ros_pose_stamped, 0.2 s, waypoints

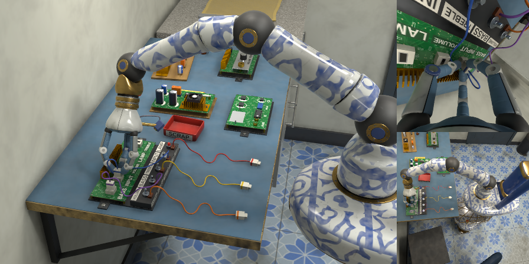R 655 65 42, 0 53 -85, -1 85 53, 13, tips 0 -12 146, 14 8 147, -14 8 147. Base. Camera 234 990 830, 19 -80 -56, -97 -23 1
pose: {position: {x: 0.6552, y: 0.0649, z: 0.0418}, orientation: {x: -0.007, y: 0.961, z: 0.277, w: 0.001}}
gripper: {position: 0.0135}
thumb: {thumb_x: 0.0000, thumb_y: -0.0122, thumb_z: 0.1462}
index: {index_x: 0.0141, index_y: 0.0079, index_z: 0.1473}
middle: {middle_x: -0.0137, middle_y: 0.0079, middle_z: 0.1471}
base: {forward: 0.0000, left: 0.0000, turn_left: 0.000}

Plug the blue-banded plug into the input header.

pose: {position: {x: 0.6553, y: 0.0649, z: 0.0415}, orientation: {x: -0.007, y: 0.962, z: 0.275, w: 0.000}}
gripper: {position: 0.0000}
thumb: {thumb_x: 0.0000, thumb_y: -0.0129, thumb_z: 0.1468}
index: {index_x: 0.0121, index_y: 0.0074, index_z: 0.1463}
middle: {middle_x: -0.0117, middle_y: 0.0074, middle_z: 0.1461}
base: {forward: 0.0001, left: 0.0000, turn_left: 0.000}
